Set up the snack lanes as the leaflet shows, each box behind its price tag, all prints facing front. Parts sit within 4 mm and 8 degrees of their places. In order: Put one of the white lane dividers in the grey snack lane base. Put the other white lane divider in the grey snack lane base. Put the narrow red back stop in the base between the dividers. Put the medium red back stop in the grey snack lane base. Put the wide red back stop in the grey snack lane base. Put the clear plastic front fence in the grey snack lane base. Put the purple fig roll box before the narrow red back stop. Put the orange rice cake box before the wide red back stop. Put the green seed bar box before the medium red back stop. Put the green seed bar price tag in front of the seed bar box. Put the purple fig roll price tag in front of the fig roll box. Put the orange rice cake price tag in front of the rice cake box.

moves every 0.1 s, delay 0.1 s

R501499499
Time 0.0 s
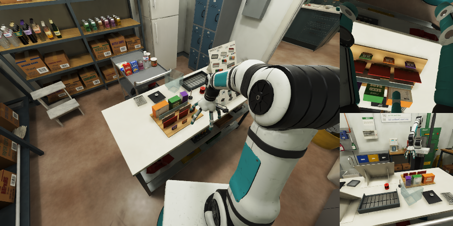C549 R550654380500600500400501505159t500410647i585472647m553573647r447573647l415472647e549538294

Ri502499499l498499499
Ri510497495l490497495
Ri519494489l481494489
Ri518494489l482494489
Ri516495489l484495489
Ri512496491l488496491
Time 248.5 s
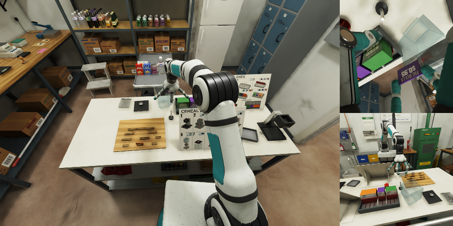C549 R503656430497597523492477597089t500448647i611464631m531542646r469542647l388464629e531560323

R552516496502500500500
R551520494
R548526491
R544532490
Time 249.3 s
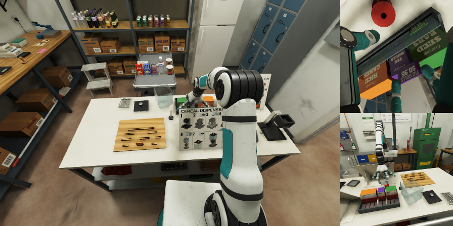C549 R542680425497597525493475597089t500448647i611464631m531542647r469542647l388464629e547561326

R511542494
R505534496
R503524497m493500499
R502515498
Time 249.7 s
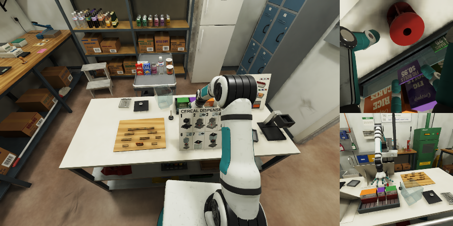C549 R548699423498597526493474596088t500448647i611464631m531542647r469542647l388464629e549568332

R501508499
hold
hold
Rr507500499
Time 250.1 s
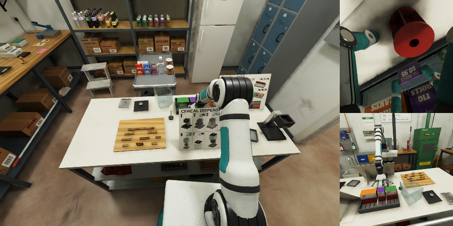C549 R548704423498597526493474596089t500448647i611464631m531543646r469542647l388464629e549571334

Rm493499500
R501499500
R500499503
R500501504
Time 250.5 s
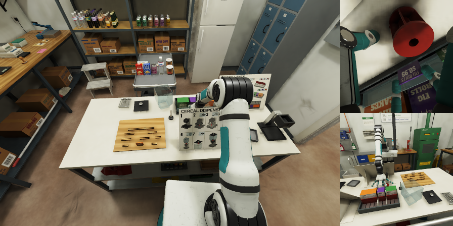C549 R548703424498597526493474596089t500448647i611464631m531543647r469543646l388464629e549571334

R500502504m492498499
R501502504501500500500
R501501503
R501501502r507498500
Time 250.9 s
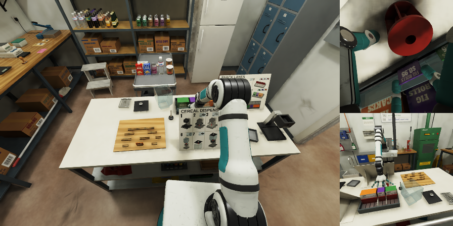C549 R548705426498596526493474596089t500448647i611464631m531543647r469543646l388464629e549573336

R500501502
R500502501m492498499
R501502500
R501502500
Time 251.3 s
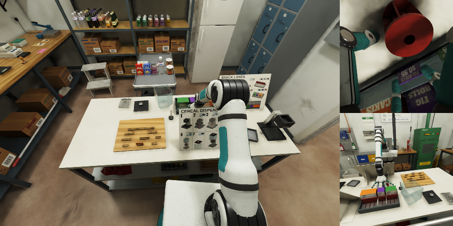C549 R547706426498596526493474596089t500448647i611464631m531542647r469542647l388464629e549574336

R501502500r508498499
R501502500
R501502500
R501502500m492498499
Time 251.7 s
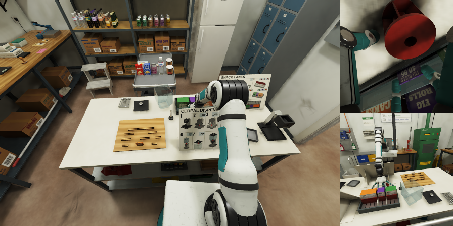C549 R548707427498596526493473596089t500448647i611464631m531542647r469542647l388464629e549575337

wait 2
Rt500498500m493500499r507500499
Rt500495500m495503500r504503499
Rt500492500m498507500r502507499
R500499499t500492500m500509500r500509500
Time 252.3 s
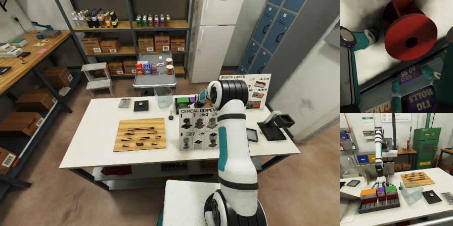C549 R548708427498596527493473596092t500445647i611464631m531543647r469543646l388464629e549576337

Rm501510500r499510500
Rt500496500m502509500r498509500
Rm503509500
Rt500497500m504508499r497508499
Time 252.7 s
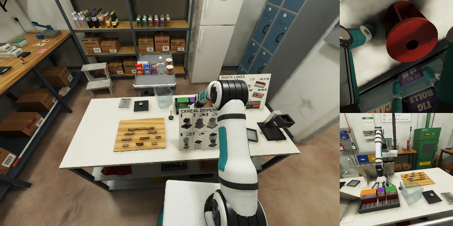C549 R547708427498596526493474596101t500440647i611464631m532547647r468548647l388464629e549576338

Rt500497500m504508499r497508499
Rm505508499r496508499
Rt500497500m505508499r496508499
R501499503t500497500m505508499r495508500
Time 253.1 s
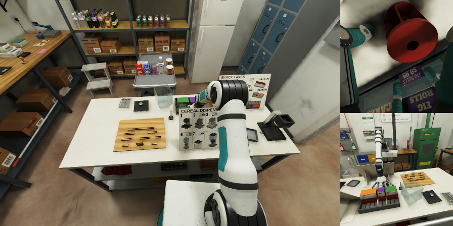C549 R547708427498596526493474596104t500439647i611464631m533549647r467549646l388464629e549576338

Rm505508499
R501499502t500496500r495508500
R501499500m504508499r496507499
R501498499r496507499
R501497499m503507499
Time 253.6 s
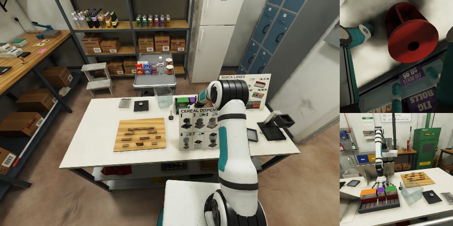C549 R548708426498596526493474596111t500438647i611464631m537552646r463552647l388464629e549575337

R501496498r498504499
R501494497m502504500r499502499
R501489496t500502500m501502500
R501486495m500499500r501497500
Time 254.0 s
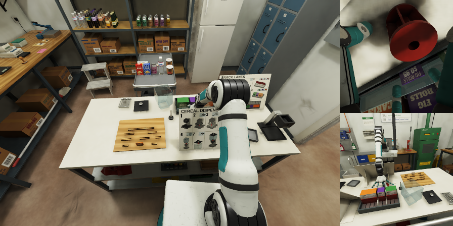C549 R548705425498596527493473596119t500435647i611464631m539556646r461556646l388464629e549573335

R501490496m498495501r502495501
Rt500501500m497494501
Rt500501500
hold
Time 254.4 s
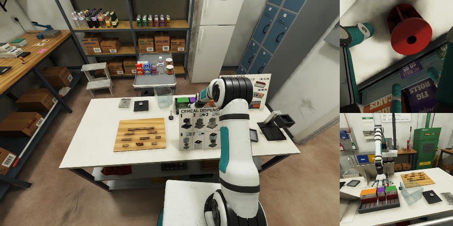C549 R548703424498596527493473596111t500437647i611464631m537552647r463551647l388464629e549571334

hold
R501495499
R500489499
R500480499
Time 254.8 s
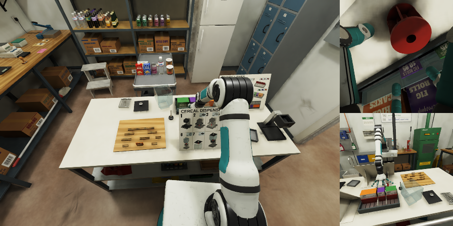C549 R548701424498596527493473596109t500438647i611464630m536551647r463551647l388464629e549570333

R499472500
R496462502
R491455503
R483452505
